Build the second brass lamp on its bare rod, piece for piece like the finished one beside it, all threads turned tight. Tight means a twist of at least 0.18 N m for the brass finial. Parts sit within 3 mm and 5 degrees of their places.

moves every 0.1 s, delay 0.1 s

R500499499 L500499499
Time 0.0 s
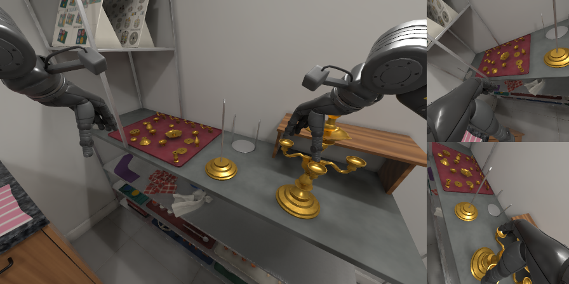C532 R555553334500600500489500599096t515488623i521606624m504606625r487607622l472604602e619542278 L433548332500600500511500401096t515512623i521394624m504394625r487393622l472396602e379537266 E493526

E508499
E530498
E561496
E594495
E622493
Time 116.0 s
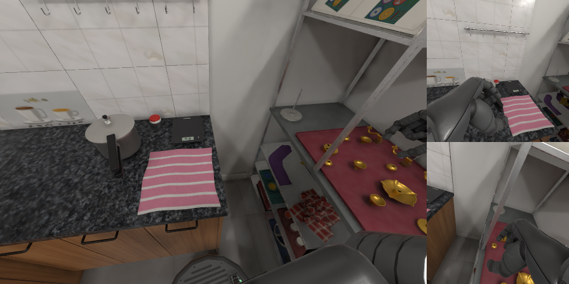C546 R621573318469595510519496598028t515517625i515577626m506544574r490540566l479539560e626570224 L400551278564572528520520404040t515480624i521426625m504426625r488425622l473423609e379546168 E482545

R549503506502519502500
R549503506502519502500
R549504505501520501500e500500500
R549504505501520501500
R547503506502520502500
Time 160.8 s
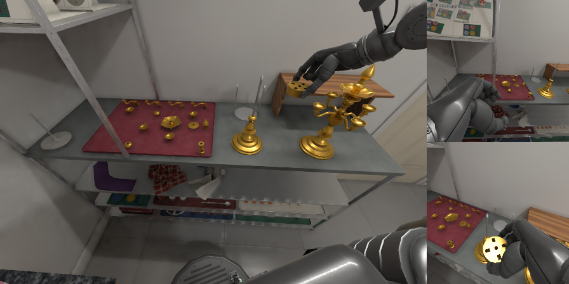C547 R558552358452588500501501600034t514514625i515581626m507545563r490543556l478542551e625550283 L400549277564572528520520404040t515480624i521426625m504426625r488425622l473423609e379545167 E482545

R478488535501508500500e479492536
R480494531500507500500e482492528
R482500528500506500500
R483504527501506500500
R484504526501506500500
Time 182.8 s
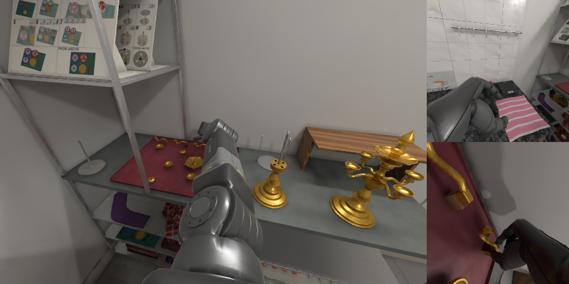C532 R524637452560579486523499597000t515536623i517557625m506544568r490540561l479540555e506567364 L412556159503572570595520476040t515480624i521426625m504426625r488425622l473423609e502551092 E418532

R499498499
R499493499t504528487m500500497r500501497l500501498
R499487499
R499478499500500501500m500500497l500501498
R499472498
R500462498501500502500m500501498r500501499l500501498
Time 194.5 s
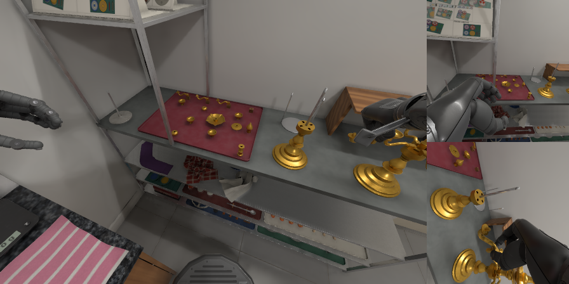C546 R603573327556582506493498600000t516536624i516557626m506545563r490543556l478542551e634559252 L419551305569572507490520403040t515480624i521426625m504426625r488425622l473423609e366546206 E500545

R452503524500497500500
R452503525500498499500
R456506530499498500500
R463507536500497500500
R474509542500497500500
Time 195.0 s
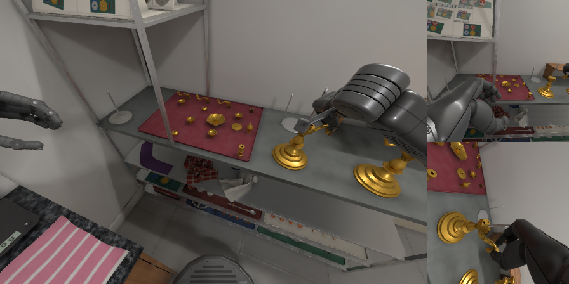C546 R580576342556582508488498599000t516536624i516557626m506545563r490543556l478542551e620567281 L419551305570572507490520402040t515480624i521426625m504426625r488425622l473423609e366546206 E500545

R485510543
R498513540500498500500
R508515533501497500500
R510517522
R507517511
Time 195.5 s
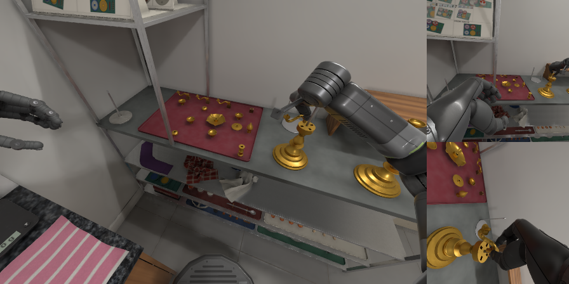C547 R578583360556582510485498599000t516536624i516557626m506545563r490543556l478542551e613571287 L419551305570572507490520402040t515480624i521426625m504426625r488425622l473423609e366546206 E500545

R505511504
hold
R501499500
hold
hold
hold
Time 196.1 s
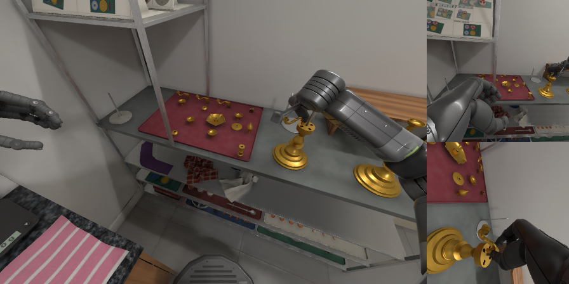C546 R579586361556582511484498599000t516536624i516557626m506545563r490543556l478542551e614572286 L419551305570571507490520402040t515480624i521426625m504426625r488425622l473423609e366546206 E500545

R501499499
R502499498
hold
R502500499t502527488
hold
hold
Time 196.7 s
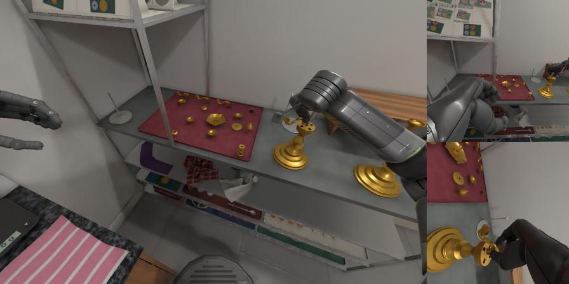C546 R579586360556582511484498599000t515536624i516557626m506545563r490543556l478542551e614572286 L419551305570571507490520402040t515480624i521426625m504426625r488425622l473423609e366546206 E500545

hold
R501500500501500501500
R501500499502499501500
R501500499503499500500
R500500499505499500500
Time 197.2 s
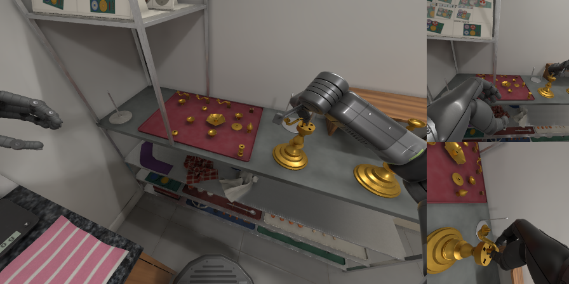C546 R579586360556582514484495599000t515536624i516557626m506545563r490543556l478542551e615572285 L419551305570571507490520402040t515480624i521426625m504426625r488425622l473423609e366546206 E500545

R500501498507498501500
R500502496509497501500
R501502496510497501500e512501484
R501502497508498500500
R501502498505499500500
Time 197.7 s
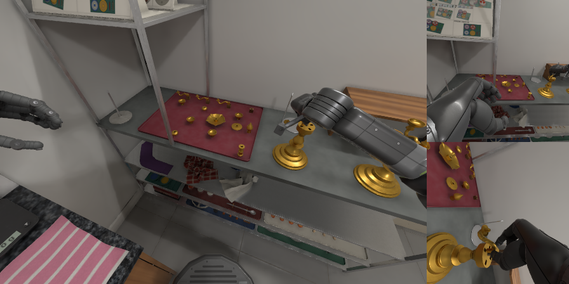C546 R579587359554579528480480596000t515536624i516557626m506545563r490543556l478542551e620574278 L419551305570571507490520402040t515480624i521426625m504426625r488425622l473423609e366546206 E500545

R500502499
R500502500
R500502500
R500502500499500501500
R500501501496500501500
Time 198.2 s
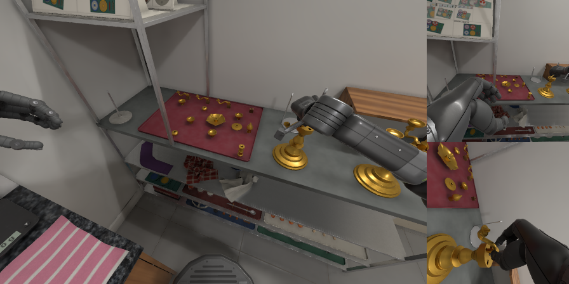C546 R579588359554579529479478595000t515536624i516557626m506545563r490543556l478542551e620574277 L419551305570571507490520402040t515480624i521426625m504426625r488425622l473423609e366546206 E500545

R501502503493500501500t504527488i506469484
R502502504492500501500
R502502504492500502500
R502503503494501502500
R502503502496501501500
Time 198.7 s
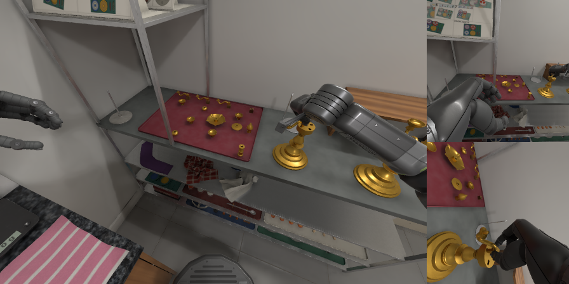C546 R579589360552583520480489597000t513537623i516557626m506545563r490543556l478542551e619573281 L419551305570571507490520402040t515480624i521426625m504426625r488425622l473423609e366546206 E500545

Rt507527488
R502503501498500500500
hold
hold
R502500501499500500500
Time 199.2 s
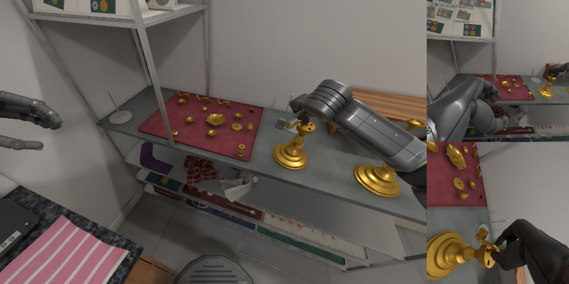C546 R579588360552584518480491598000t514537623i516557626m506545563r490543556l478542551e618573282 L419551305570571507490520402040t515480624i521426625m504426625r488425622l473423609e366546206 E500545

R502496501498500500500
R502494502497500500500
R501492502
R500494501499500500500
hold
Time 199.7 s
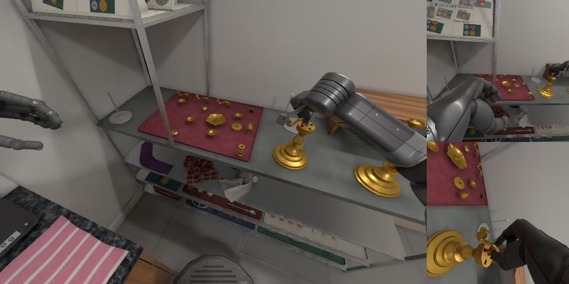C546 R579586360552584515480495598000t514536624i517556626m506545563r490543556l478542551e617572283 L419551305570572507490520402040t515480624i521426625m504426625r488425622l473423609e366546206 E500545

hold
hold
hold
R501500500501500500500t507527488i506470484
R501500500502501500500
R501500499504501500500
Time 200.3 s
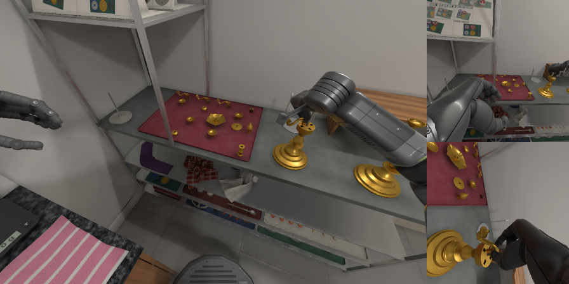C546 R579586360552584516481494598000t516536624i516556626m506545563r490543556l478542551e617572283 L419551305570571507490520402040t515480624i521426625m504426625r488425622l473423609e366546206 E500545

R500501498506501501500
R500501497509502501500
R501501497511503501500
R501502497512503501500
R500502497510502501500t502528487
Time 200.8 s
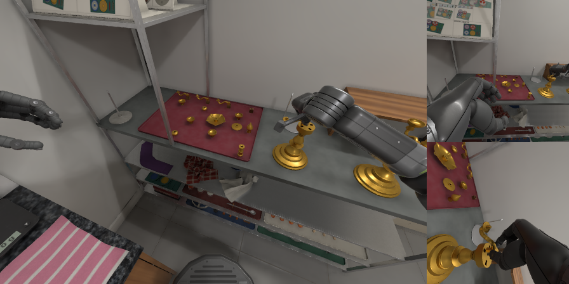C546 R579587359552581528485477596000t518536624i516556625m506545563r490543556l478542551e619574279 L419551305570571507490520402040t515480624i521426625m504426625r488425622l473423609e366546206 E500545

R500502498507501500500
R501502500
R500503500
R500503499
R500502499
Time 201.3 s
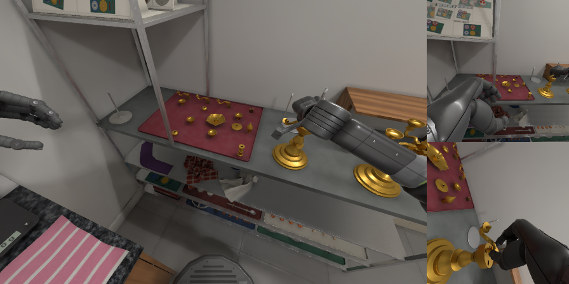C546 R579588359552579532486471595000t518536624i516556626m506545563r490543556l478542551e620576277 L419551305570571507490520402040t515480624i521426625m504426625r488425622l473423609e366546206 E500545

R501501501497501501500t501528488
R501502502494501501500
R501502504492501502500
R502503504492500502500
R502503504493500501500
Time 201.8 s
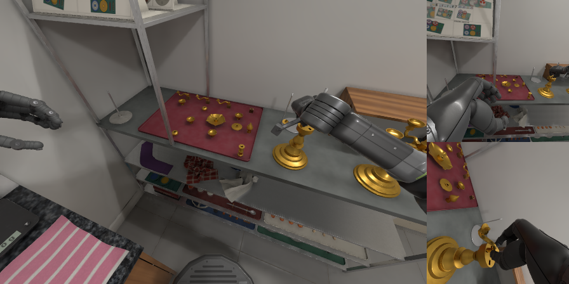C546 R579588359551583524487479597000t516536624i516556626m506545563r490543556l478542551e619575279 L419551305570571507490520402040t515480624i521426625m504426625r488425622l473423609e366546206 E500545

R502503502495500500500
hold
R503503501498500501500
hold
hold
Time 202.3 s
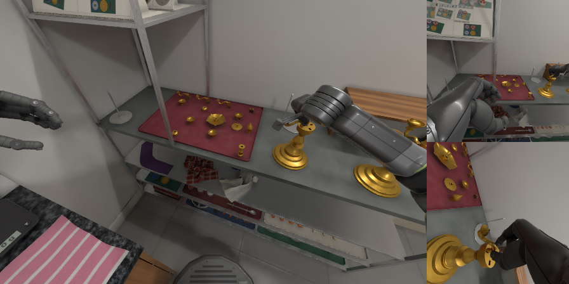C546 R579588360550584521487484598000t515536624i516556626m506545563r490543556l478542551e618575281 L419551305570571507490520402040t515480624i521426625m504426625r488425622l473423609e366546206 E500545

R502500501498501500500
R502497502497501499500
R501494502497500499500
R501493502
R501494501499500500500
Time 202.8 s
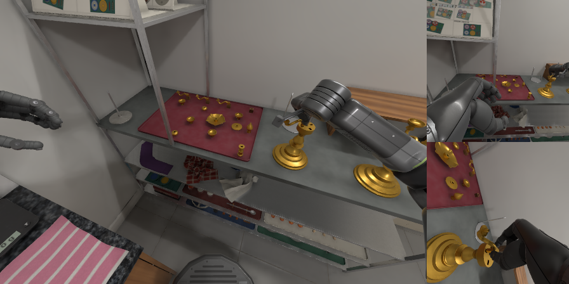C547 R579587360551584517488488598000t515536624i516556625m506545563r490543556l478542551e617574282 L419551305570572507490520402040t515480624i521426625m504426625r488425622l473423609e366546206 E500545

hold
hold
hold
hold
R500500500501499500500
R500500499501498500500e505497496
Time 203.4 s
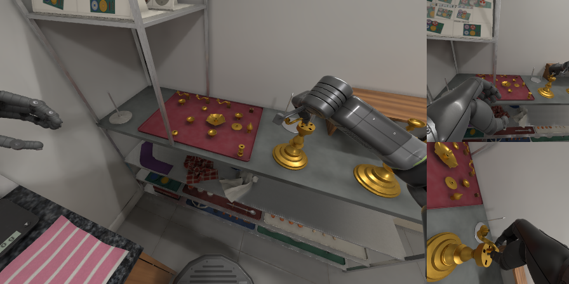C546 R579586360551584517487488598000t515536624i516556625m506545563r490543556l478542551e617573283 L419551305570571507490520402040t515480624i521426625m504426625r488425622l473423609e366546206 E500545

R501500499502496500500
R502501498503494499500
R501502496504492498500
R501502496504492499500
R501502497504494499500
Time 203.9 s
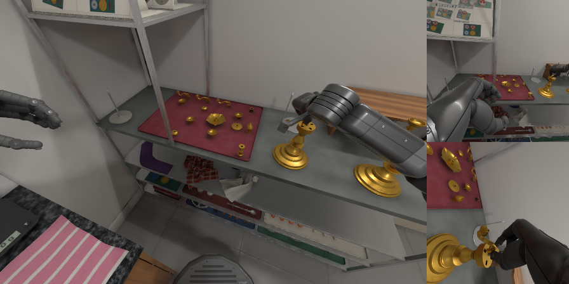C547 R579586359550582528476482596000t515536624i516556625m506545563r490543556l478542551e621572277 L419550305570571507490520402040t515480624i521426625m504426625r488425622l473423609e366546206 E500545

R501503499502496500500
R500503500501498500500
R501502500
R501502499499500500500
R500501500497501501500
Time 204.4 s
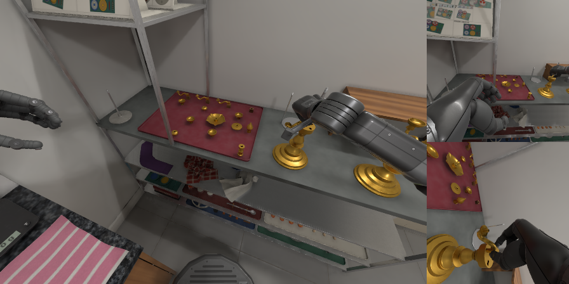C547 R579588358550581531472481594000t515536624i516556625m506545563r490543556l478542551e623573274 L419551305570571507490520402040t515480624i521426625m504426625r488425622l473423609e366546206 E500545

R500501502495501501500
R501502504492500501500
R501502504491500501500
R502502504493501501500
R502503503496501500500
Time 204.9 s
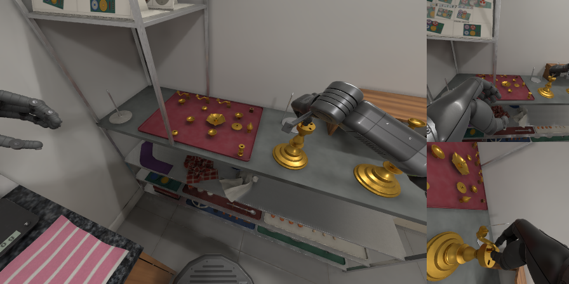C546 R579588359549585521474491596000t515536624i516556625m506545563r490543556l478542551e620572279 L419551305570571507490520402040t515480624i521426625m504426625r488425622l473423609e366546206 E500545

R502503502497500500500
hold
hold
R502500501498500500500
R502496502
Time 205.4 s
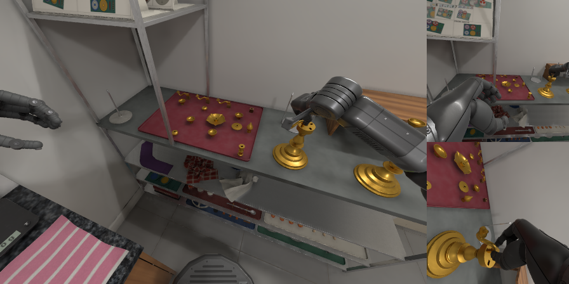C546 R579588360549585518474495596000t514536624i516556626m506545563r490543556l478542551e620571280 L419551305570571507490520402040t515480624i521426625m504426625r488425622l473423609e366546206 E500545

R501493502498500500500
R501492502498500500500t505528487
R500494501
hold
hold
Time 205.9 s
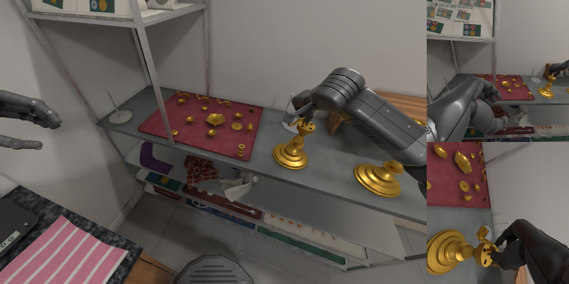C547 R579586360549586516474497596000t515536624i516556626m506545563r490543556l478542551e619570281 L419551305570571507490520402040t515480624i521426625m504426625r488425622l473423609e366546206 E500545

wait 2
R501500500501500500500
R501500499503500500500
R501500499504500500500
R501501498507500500500
R501502497510499501500
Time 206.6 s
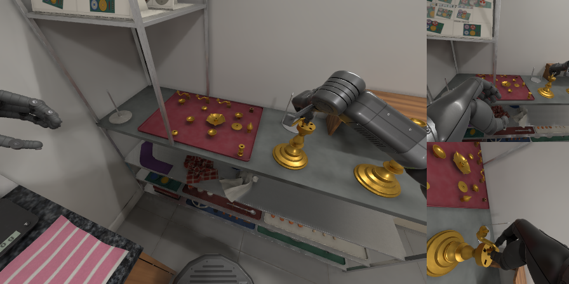C547 R579586360549585520474493596000t515536624i516556626m506545563r490543556l478542551e620571279 L419551305570571507490520402040t515480624i521426625m504426625r488425622l473423609e366546206 E500545

R502503496510499501500
R501502496509499501500
R500503498506499501500
R501503499
R500503500
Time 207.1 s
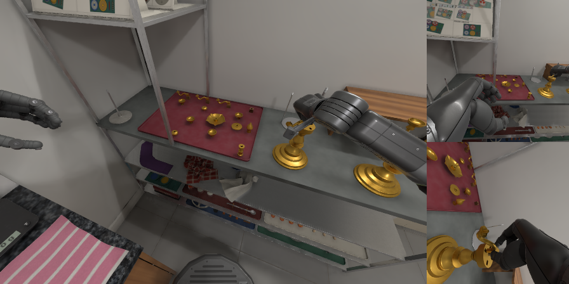C546 R579587358548581533472478594000t515536624i516556626m506545563r490543556l478542551e623573273 L419550305570571507490520402040t515480624i521426625m504426625r488425622l473423609e366546206 E500545

R500502499
R500501500498500500500
R501501502495501500500
R501502504492501500500
R500503504491501501500
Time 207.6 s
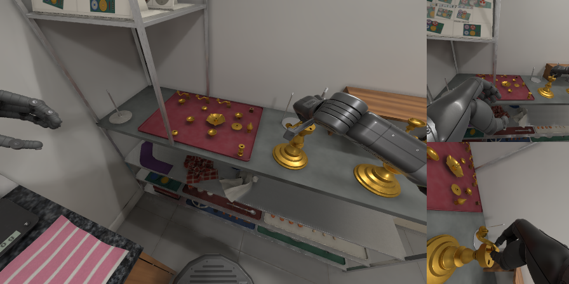C546 R579588358548583529473482595000t515536624i516556626m506545563r490543556l478542551e622573275 L419550305570571507490520402040t515480624i521426625m504426625r488425622l473423609e366546206 E500545

R501502504493500501500
R502503503495500501500
R502503502497500500500
R502503501498500500500
Rt506528487
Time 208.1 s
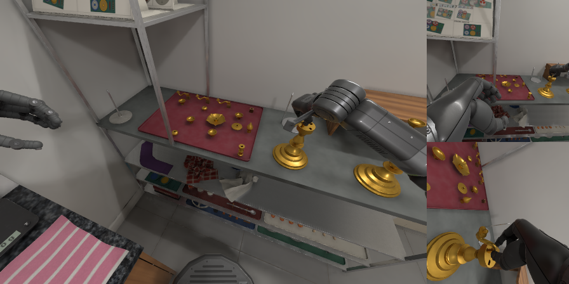C546 R579588359547585521473491596000t514536624i516556626m506545563r490543556l478542551e621572278 L419551305570571507490520402040t515480624i521426625m504426625r488425622l473423609e366546206 E500545

hold
hold
R502500502498501500500
R502496502497501500500
R501494502497500500500
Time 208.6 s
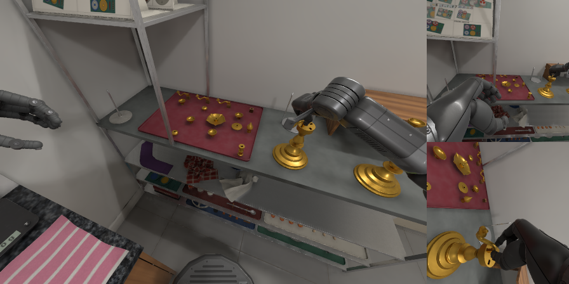C546 R579588359548586518474494596000t515536624i516556626m506545563r490543556l478542551e620572279 L419551305570571507490520402040t515480624i521426625m504426625r488425622l473423609e366546206 E500545

R500492502
R500494501499500499500
hold
hold
hold
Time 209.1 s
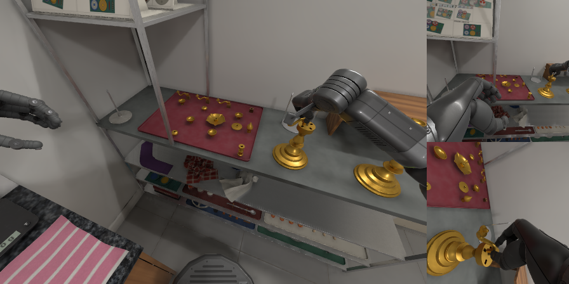C547 R579586359548586517474496596000t515536624i516556626m506545563r490543556l478542551e619571281 L419551305570571507490520402040t515480624i521426625m504426625r488425622l473423609e366546206 E500545

R499498500501499500500
R497497498502497499500
R497496496502494498500
R498497496501490498500
R501498495500487499500e512495484
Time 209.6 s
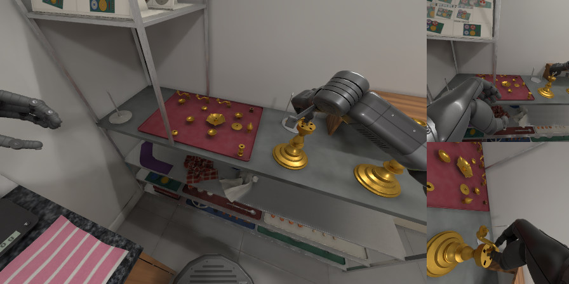C547 R578584358549584523465495594000t515536624i516556626m506545563r490543556l478542551e621570278 L419551305570571507490520402040t515480624i521426625m504426625r488425622l473423609e366546206 E500545

R503499494500484500500e515493479
R505499494500483501500e516493476
R505500494500482501500
R504499495500483501500
R504500497500485500500
